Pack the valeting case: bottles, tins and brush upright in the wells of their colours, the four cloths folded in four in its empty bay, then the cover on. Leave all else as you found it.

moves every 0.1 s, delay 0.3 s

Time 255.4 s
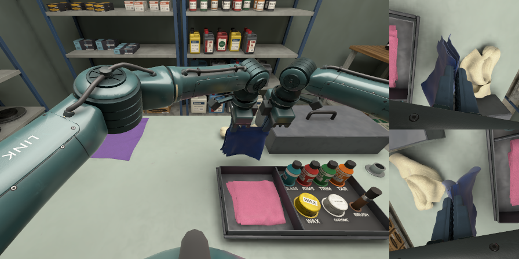C540 R562594359500597525501525403002e613542290 L534593359499597526499474597005e470533306 E500540

R500509475 L499509476
R500511476e510501488 L499511477
R500513478e509499489 L500513478
R500513479e508503489 L500514479
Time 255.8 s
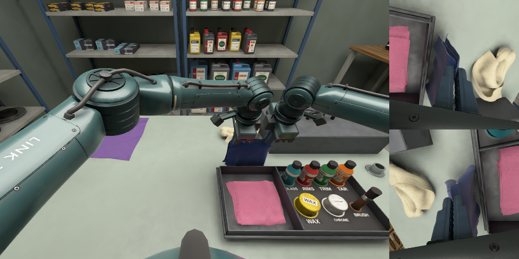C540 R563599350501596526502526404002e618545285 L535598350500596527499473596005e466533308 E500540

R500514480e507505490 L500514479
R501514480 L500514479
R500514480 L500515479
R500514479 L500514480
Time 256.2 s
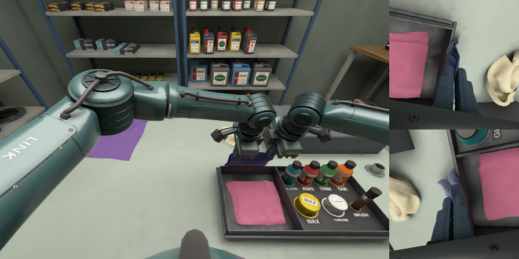C540 R563605341501597526501526403002e621546280 L535604340499596527499473596005e464535308 E500540

R501514480 L500514480e499503500
R501515480 L500514480500501499500e501500500
R500515480 L499515479e502502500
R500515479 L500514479499500500500
